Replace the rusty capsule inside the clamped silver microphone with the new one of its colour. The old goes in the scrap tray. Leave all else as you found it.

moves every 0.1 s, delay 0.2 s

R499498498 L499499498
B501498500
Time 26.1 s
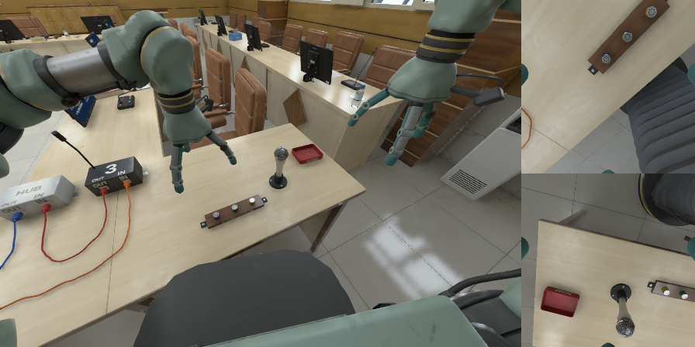C546 R569558331500600500401500483142t500418647i571541647m429541647e613495275 L460577328500600500599500517142t500582647i571459647m429459647e398530298 E490546

B502492501
R500499499 B504484503
B506476505
B509469506
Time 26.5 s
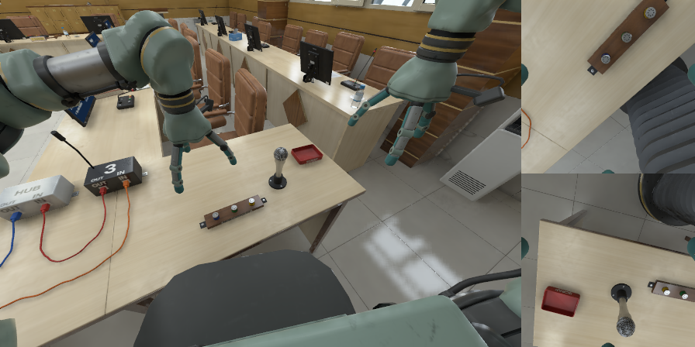C546 R569557331500600500401500483142t500418647i571541647m429541647e613495275 L461577328500600500599500517142t500582647i571459647m429459647e398530299 E490546

B511462506
B512456507
B513450509
L501498499 B515445510
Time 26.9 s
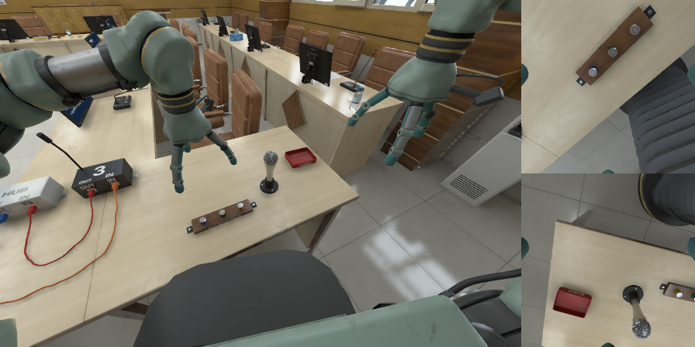C546 R569558331500600500401500483142t500418647i571541647m429541647e613495275 L460578328500600500599500517142t500582647i571459647m429459647e399530298 E490546

B516441510
B517439510
B518437511
B518435512
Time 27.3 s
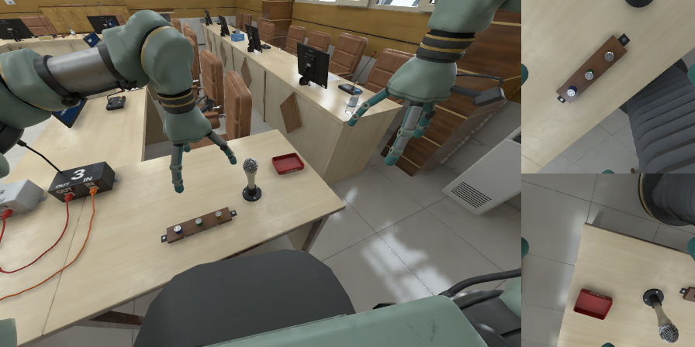C546 R569558331500600500401500483142t500418647i571541647m429541647e610495273 L460577328500600500599500517142t500582647i571459647m429459647e395530297 E490546

B518434512
B518436511
B517438510
L498499498 B516440510
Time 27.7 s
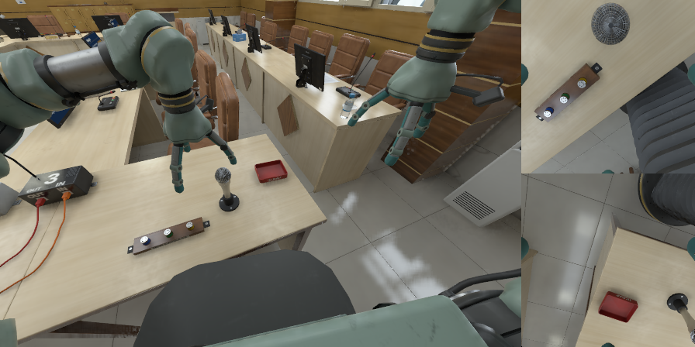C546 R569558330500600500401500483142t500418647i571541647m429541647e612495275 L460577328500600500599500517142t500582647i571459647m429459647e398530298 E490546

B515444510
B514449509
B513454508
B511460507
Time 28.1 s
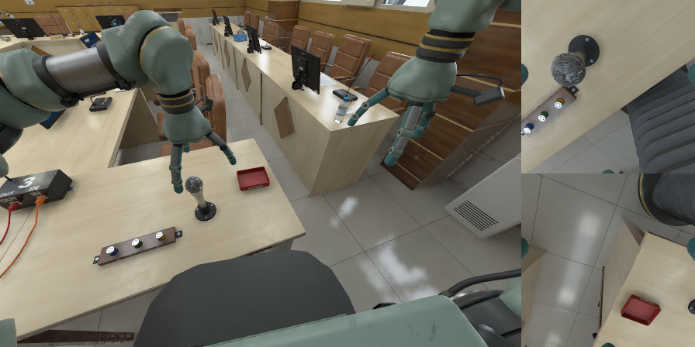C546 R568558330500600500401500483142t500418647i571541647m429541647e609495273 L460577328500600500599500517142t500582647i571459647m429459647e395530297 E490546

B509467506
B507474505
B505481504
B503489502
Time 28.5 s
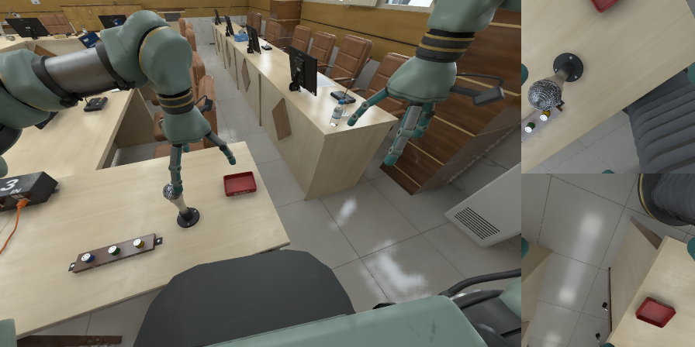C547 R568558330500600500401500483142t500418647i571541647m429541647e611495274 L459577328500600500599500517142t500582647i571459647m429459647e396530297 E490546

hold
hold
hold
hold
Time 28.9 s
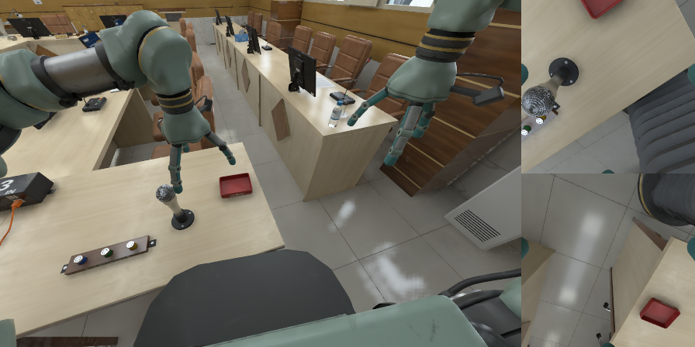C546 R568558330500600500401500483142t500418647i571541647m429541647e612495275 L460577328500600500599500517142t500582647i571459647m429459647e397530298 E490546

R502500500
hold
hold
hold
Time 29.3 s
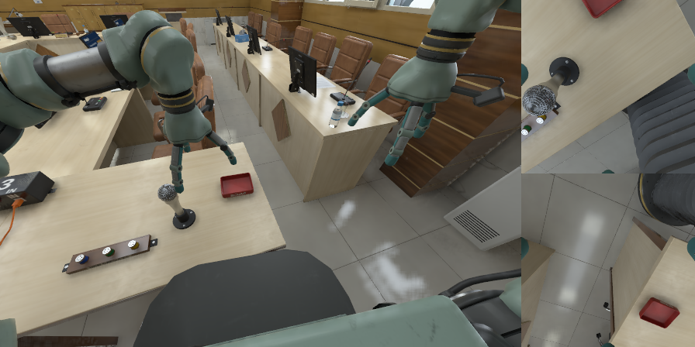C546 R569558331500600500401500483142t500418647i571541647m429541647e612495275 L460577328500600500599500517142t500582647i571459647m429459647e398530298 E490546

hold
hold
E514503
R500499499 E541507
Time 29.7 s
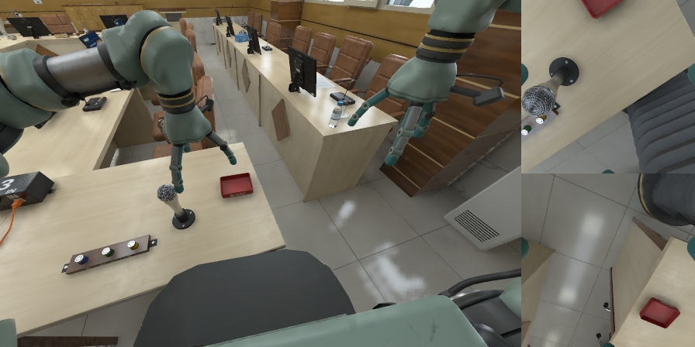C546 R569558330500600500401500483142t500418647i571541647m429541647e613495275 L460577328500600500599500517142t500582647i571459647m429459647e398530298 E490546

E575514
E603519
E617522
E614521
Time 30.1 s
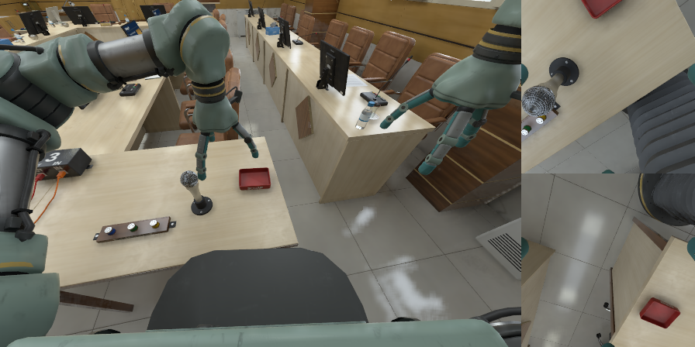C549 R592557310500600500400500508142t500418647i571541647m429541647e621494246 L486576335500600500600500492142t500582647i571459647m429459647e418529322 E505549

E592517
E558510
hold
hold
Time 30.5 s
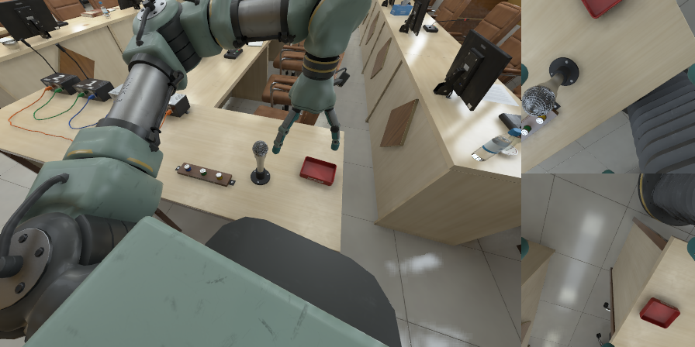C553 R617555266500600500413500549142t500418647i571541647m429541647e617493195 L531575332500600500588500452142t500582647i571459647m429459647e464528347 E529554

hold
hold
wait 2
L491500506500512500500t500496500i496502500m504502500
L481502513500525500500t500488500i489506500m511506500
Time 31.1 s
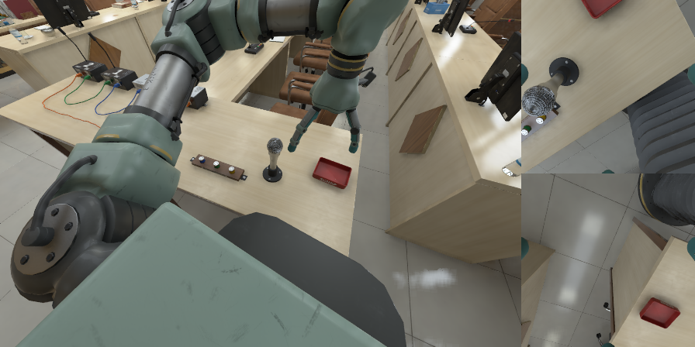C554 R618555262500600500414500552142t500418647i571541647m429541647e615493191 L535575331500600500586500448142t500582647i571459647m429459647e468528349 E531554

L469504522500537500500t500488500i490506500m510506500
L461505528500543500500t500490500i491506500m509506500
L457507531500546500500t500494500i491506500m509506500
L457509531500548500500t500495500i490506500m510505500
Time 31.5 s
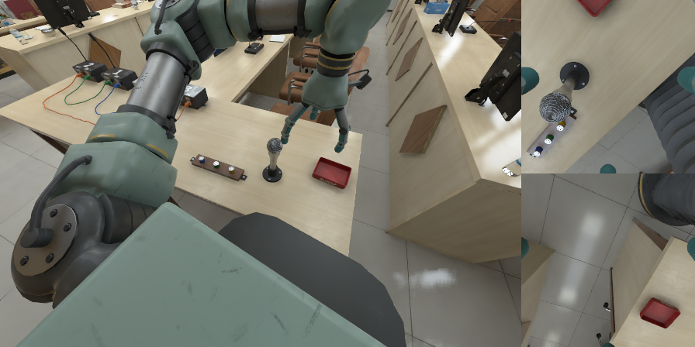C554 R618555262500600500414500552142t500418647i571541647m429541647e615493191 L527576336499600500564500423124t500570647i561465647m439465647e457526349 E531554

L463517527500548500500t500495500i490505500m510505500
L470523522500547500500t500494500i490505500m510505500
L481526513500543500500t500492500i490505500m510506500
L490523506500536500500t500492500i496502500m504502500
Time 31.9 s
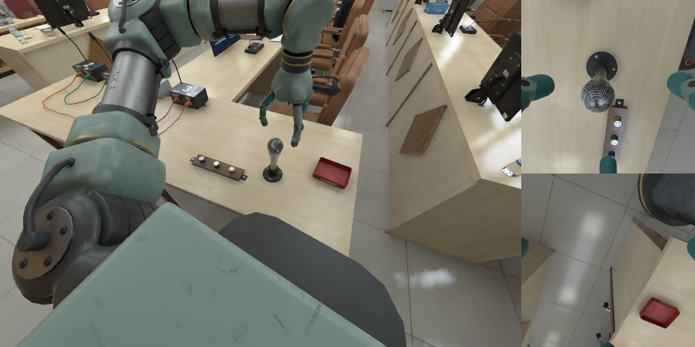C554 R618555262500600500414500552142t500418647i571541647m429541647e616493191 L513581347500600500508500400102t500563647i549472647m451471647e442528349 E531554

L497514501500523500500t500491500i496502500m504502500
Lt500492500i498502500m502502500
Lt500501500i496502500m504502500
L499499499t500492499i485509497m515509497
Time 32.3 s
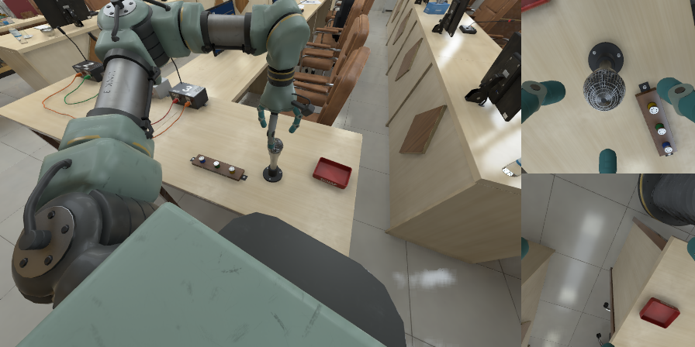C554 R618555262500600500414500552142t500418647i571541647m429541647e616493191 L510589350500600500467500405083t500551647i542476647m458475647e439530349 E531554

Lt500498499i498501499m502501499
Lt500487498i490506498m510506498
Lt500500501i507496501m493496501
Lt500501501
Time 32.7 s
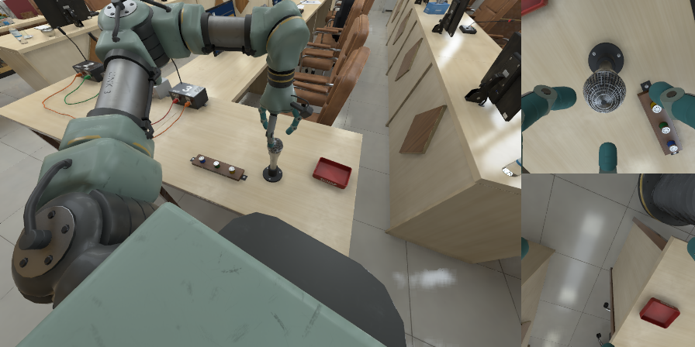C554 R618555262500600500414500552142t500418647i571541647m429541647e616493191 L509589350500600500467500405068t500547646i534480646m466480646e439530349 E531554

hold
L499498499
L499498498
hold
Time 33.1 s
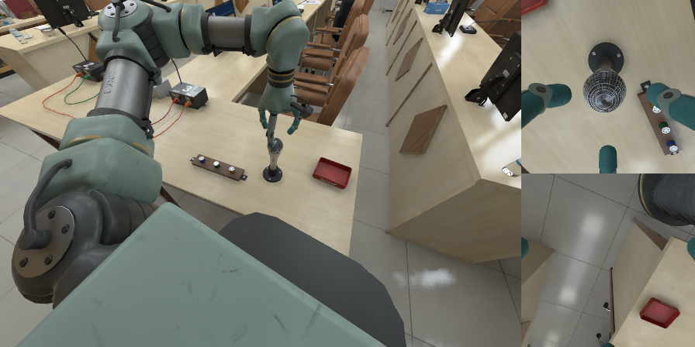C554 R618555262500600500414500552142t500418647i571541647m429541647e616493191 L509589350500600500468500405076t500546647i540477646m461477646e439530349 E531554

L499498499
hold
hold
hold
L499510500t500495500i496503500m504503500
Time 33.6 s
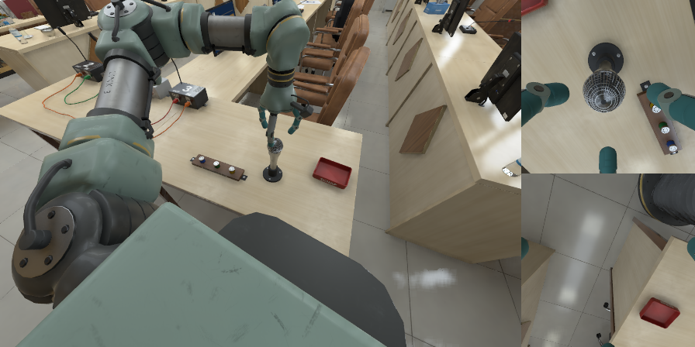C554 R618555262500600500414500552142t500418647i571541647m429541647e616493191 L509589350500600500468500405077t500546647i540477646m460477646e439530349 E531554

L500522501
L500531501t500495500i496502500m504503500
L500530501t500499500i499500500m501500500
L499524500t500492498i491505498m509505498
L499516500t500498500i497502500m503501500
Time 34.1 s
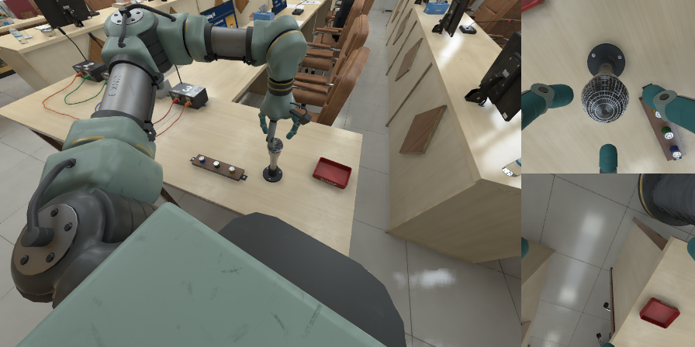C554 R618555262500600500414500552142t500418647i571541647m429541647e616493191 L510597351500600500468499405067t500541647i536479647m464479647e440536350 E531554

L499508500t500493499i492504499m508504499
Lt500502501i502499501m498499501
L499499499
hold
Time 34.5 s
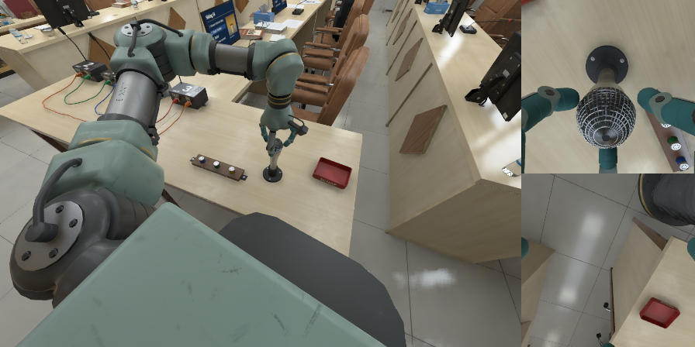C554 R618555262500600500414500552142t500418647i571541647m429541647e616493191 L510603351500600500468500405055t500536646i530482646m470482646e439538351 E531554

hold
Lt500495500i496502500m504502500
Lt500494500
Lt500494500
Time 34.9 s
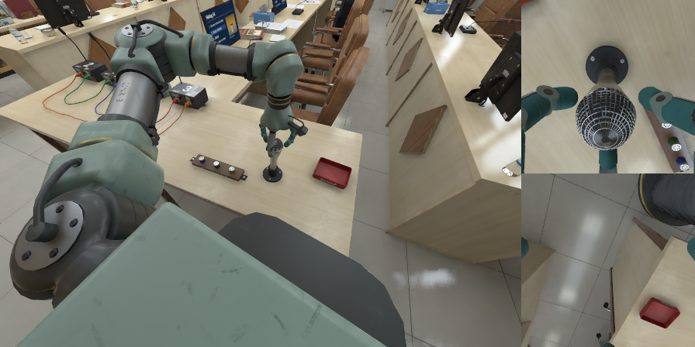C554 R618555262500600500414500552142t500418647i571541647m429541647e616493191 L510603351500600500468500405059t500538647i533481647m467481647e439538351 E531554

Lt500494500i496503500m504502500
Lt500494500i500501500m504502500
Lt500497500m504502500
L499499499500499500500t500498499i498501500m501501500
